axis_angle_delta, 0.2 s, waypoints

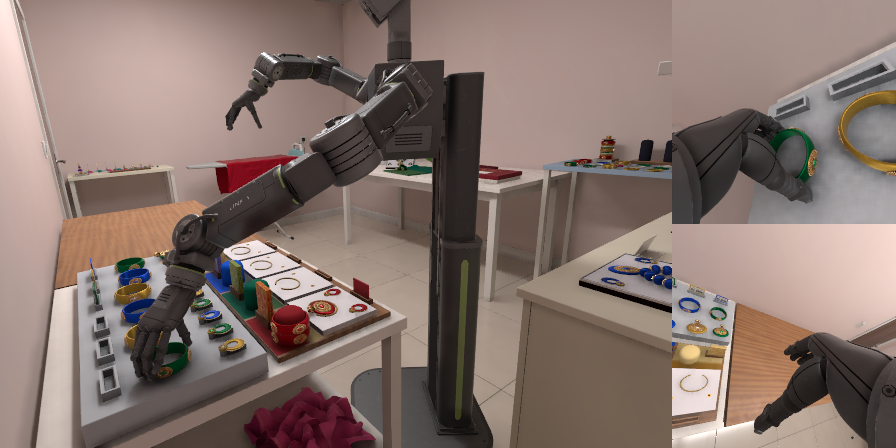R 531 -165 375, 0 0 -100, 100 0 0, 81, tips 13 -10 103, 18 89 104, 3 90 105, -11 90 102, -24 88 86. L 521 552 17, 0 0 -100, -44 -90 0, 77, tips 13 6 104, 18 -84 105, 3 -83 105, -10 -84 102, -24 -84 88. Base. Camera 212 1087 378, 3 -96 -27, -100 -2 -5

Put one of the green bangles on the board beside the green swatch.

right position: 0.0 0.0 0.0; rotation: 0.57 -0.82 0.05 0.1
left position: 0.0 0.0 -0.2; rotation: 0.27 -0.11 -0.96 0.2; gripper: 5.7; thumb: 0.0 -0.5 0.0; index: 0.0 0.4 0.0; middle: 0.0 0.6 0.0; ring: 0.0 0.6 0.0; little: 0.0 0.3 0.2
base: 0.0 0.0 0.0
